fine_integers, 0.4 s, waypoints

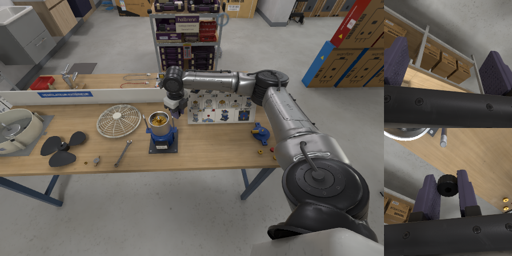R 486 -480 268, 0 0 -100, -17 -98 0, 25. L 580 193 589, 1 -2 -100, -56 -83 1, 94. Base. Head -62 52. Camera 195 -66 804, 29 -54 -79, -88 -47 0
48563,-47980,26838,-31266,2745,70,2519,58007,19328,58927,29890,-9074,315,9400,0,0,0,-10860,9115

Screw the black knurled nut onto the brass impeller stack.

56865,-45757,26174,-31414,1186,84,4,57998,19339,58912,29884,-9070,319,9400,3,9,-1,-10858,9115
